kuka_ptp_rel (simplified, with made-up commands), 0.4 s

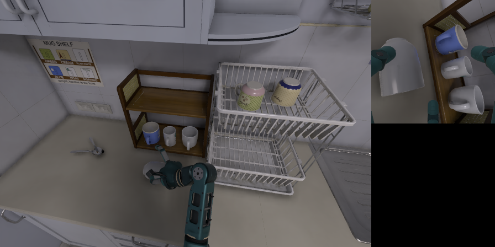R joints 11 11 116 60 -109 31, 540 90 136, 78 47 -42, 62 -68 40, 114, tips 0 -65 152, 57 33 152, -56 33 152. Torso joints 672. Base. Head -1 41. Camera 114 -2 725, 75 -2 -66, -2 -100 0

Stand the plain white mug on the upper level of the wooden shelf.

PTP_REL {A1 8.02, A2 0.58, A3 -14.88, A4 22.70, A5 6.20, A6 21.94}
GRIP(114.4)
